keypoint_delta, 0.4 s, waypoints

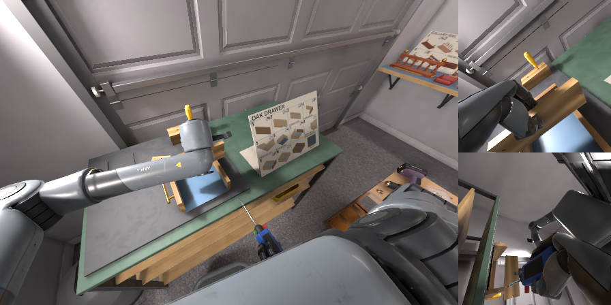R 123 579 101, -50 -3 87, -71 -56 -43, 34, tips 1 21 121, 25 67 124, 6 78 124, -14 68 121. L -117 446 383, 0 100 2, 49 2 -87, 8, tips 17 -32 123, 24 -57 125, 6 -57 124, -13 -57 120. Base. Camera 634, 0 75 66, 100 0 0

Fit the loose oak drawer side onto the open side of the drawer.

R500499500489492493511510506t514544483i498477491m500484495r501494498 L535517392497500504505501489t507457475i498528485m500516492r501506497 B500500500
